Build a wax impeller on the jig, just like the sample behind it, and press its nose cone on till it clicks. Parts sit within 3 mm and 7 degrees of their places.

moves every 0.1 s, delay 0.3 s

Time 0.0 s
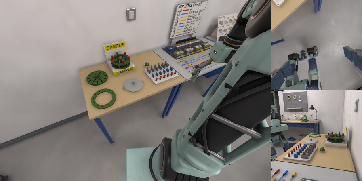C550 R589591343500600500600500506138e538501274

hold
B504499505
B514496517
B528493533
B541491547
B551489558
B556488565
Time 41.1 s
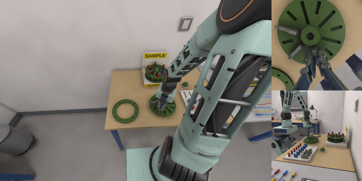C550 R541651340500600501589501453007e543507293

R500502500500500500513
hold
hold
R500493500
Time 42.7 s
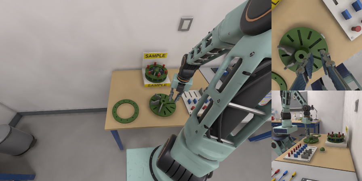C550 R564638350499600501594501465022e551506288

R555500524501489499500
R555500524501490499500e533523512
R554501524501491499500
R553501523501491499500
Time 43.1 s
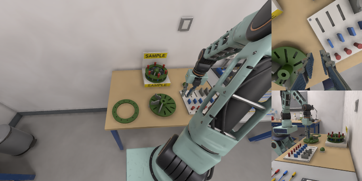C550 R588638360500600500598500481022e563513295

R551502522500491499500
R545504520500493499500
R536507517501495500500
R524508511501497499500
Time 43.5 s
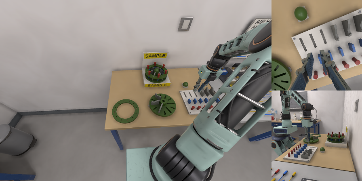C550 R612638369500600501600500495022e578524300

R512510505501498499500
R503509503
hold
hold
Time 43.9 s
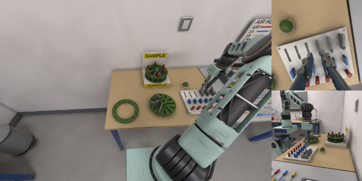C550 R628641376499600500600501503022e586537306

hold
hold
R499509500
R499519500
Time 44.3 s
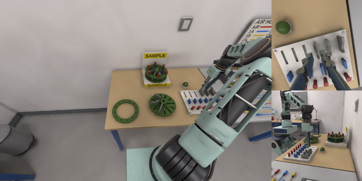C550 R629643377500600501600500504022e587538307

R500524500
R500522500
R500516500
R500510500500500500478
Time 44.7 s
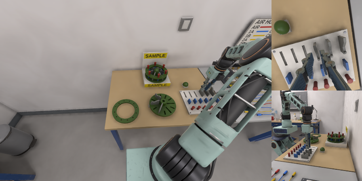C550 R629647377500600501600500504022e588539308

R500505500
hold
hold
hold
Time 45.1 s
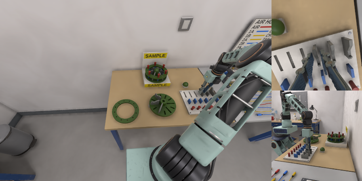C550 R629654377500600501600500504021e589543309

hold
R500497500
R500487500
R500476500
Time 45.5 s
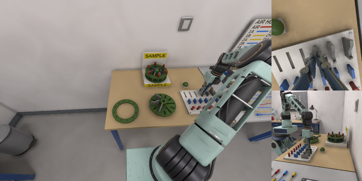C550 R629654377500600501600500504007e589543309

R499466499500499500500
R497461498500498500500
R484465491499496500500
R469474484499494500500
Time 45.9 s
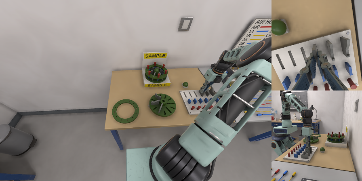C550 R629649377500600501600500504007e588540308

R456485478500492500500e480466476
R449493474500490500500
R446498471499489501500
R444499471499488501500
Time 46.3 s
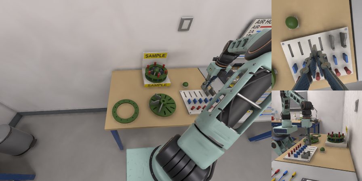C550 R622635373501600501599499510007e582529302

R445500471499488501500
R445500472499488501500
R446500473499488501500
R446501472499489501500
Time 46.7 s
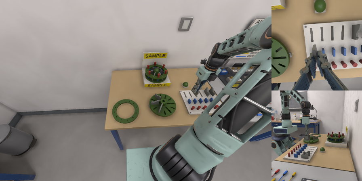C550 R599633362501600501597498526007e570515292

R447502473499490501500
R450504474499490501500
R461507479499492501500
R472512486500495501500
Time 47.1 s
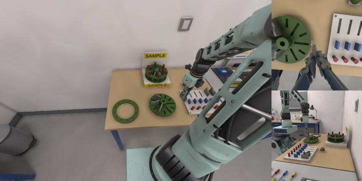C550 R575633350501600501590498543007e557507284

R484520493
R494525498500499501500
R500523501
R501517500e513507512
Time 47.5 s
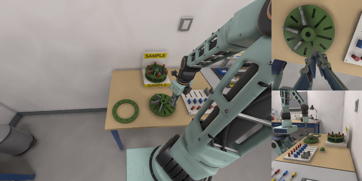C550 R557636341501600501585499553007e548503280

R500508500
hold
hold
R500500500
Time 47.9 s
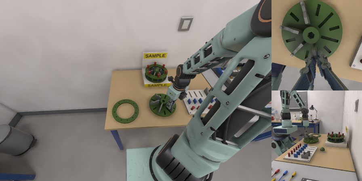C550 R556646340500600501584500554007e554506286

R500501500
R500506500
R499511500
R499512500
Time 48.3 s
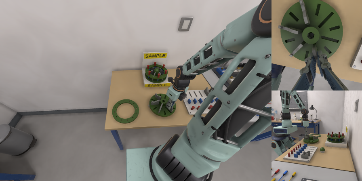C550 R556647340500600501584499554007e554507286

R500510500
hold
R500502500
hold
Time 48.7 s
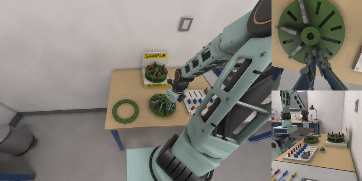C550 R556651341500600501585499553007e555508289

hold
R500502500500500500514
R500502500500500500513
hold
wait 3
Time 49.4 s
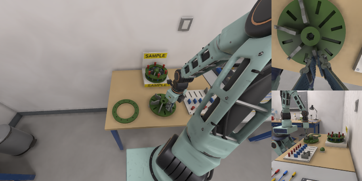C550 R556651341500600501584499554007e556509290

hold
hold
R500493500
R500482500
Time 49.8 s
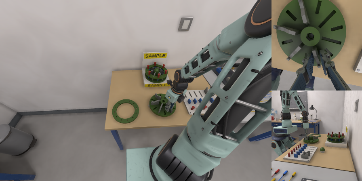C550 R556652340500600501584499554020e556509290

R501474501500501500500
R502475501500501500505
R511481505500502500500
R525486511499504500500
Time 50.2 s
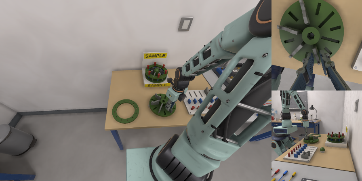C550 R556647341500600501585499553020e555507287

R539491518499506500497
R548496522500507500500
R551499523500508500500
R554500524500510500500
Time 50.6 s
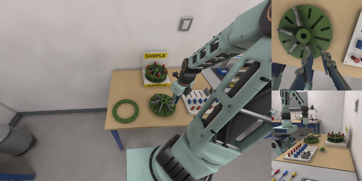C550 R563639344500600501587499549025e553505282

R553500524501511500500e529518514
R552500524501510499500e528519513
R553500524500510499500
R552500525500510499500
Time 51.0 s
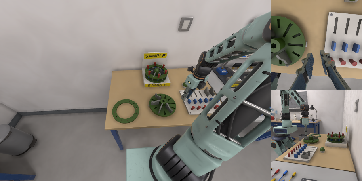C550 R586638354499600500593500537022e564511288

R552500525501510499500
R553500525501510499500
R552501523501510499500
R550502523501509499500
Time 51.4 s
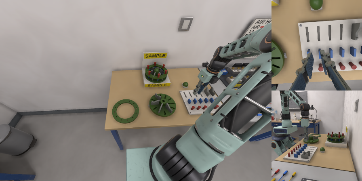C550 R609638364499600500597501523022e576520295

R544504520501507499500
R535507516500505499500
R522509511500503499500
R511511506501502499500
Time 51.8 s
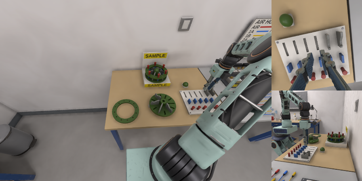C550 R631638373499600501600501509022e586534303

R504509502
hold
hold
hold
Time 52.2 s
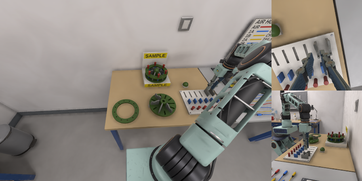C550 R640642377499600501600501504022e591544308

hold
R500509500
R500519500
R499524500
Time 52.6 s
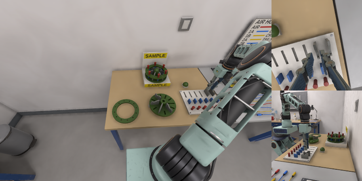C550 R640643377500600501600500504022e591544308

R499522501
R500516501
R500510500500500500478
R500504500
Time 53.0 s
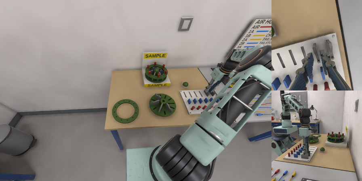C550 R639650377500600501600500504022e592547309

hold
hold
hold
hold
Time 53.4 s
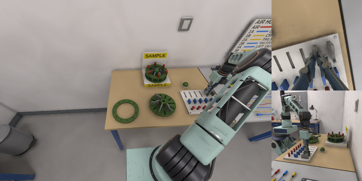C550 R640654377500600501600500504008e593549310

R500498500
R500488500
R500476500
R499465500500498499500
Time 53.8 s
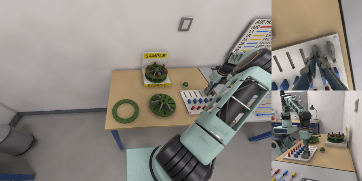C550 R639654377500600501600500504007e593549310

R496461498500496500500e495482490
R484466494500490500500e492476486
R470475489499482500500e487469482
R455484486499475500500
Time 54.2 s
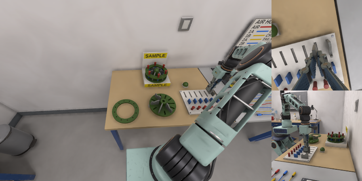C550 R639643377501600501600499506007e591545309

R445492482499469501500
R442498481499466501500
R442499481499464501500
R441500481499463501500
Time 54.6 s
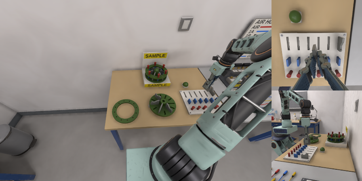C550 R624633372501600501593499536007e586531301

R441500481500463501500
R442500481500464501500
R442500481499465501500e484485484
R445502482499469501500
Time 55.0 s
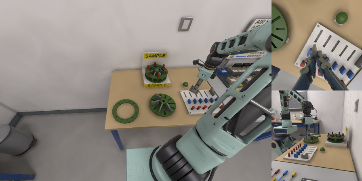C550 R598633364501600501562498579007e576519292

R449504483499472501500
R458507486499478501500
R470512491500485501500
R484521495500492501500
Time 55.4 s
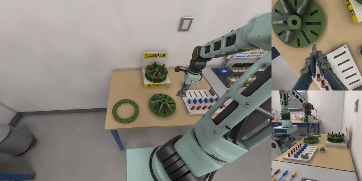C550 R574633357501600501516499599007e568512286

R494526498500497501500
R499523501
R500516501500500500500
R500508500
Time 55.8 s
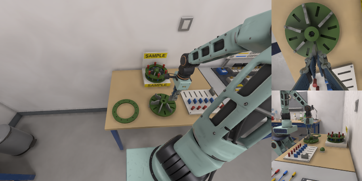C550 R563640353500600501496499600007e565511286

R500502500
hold
hold
R500506499
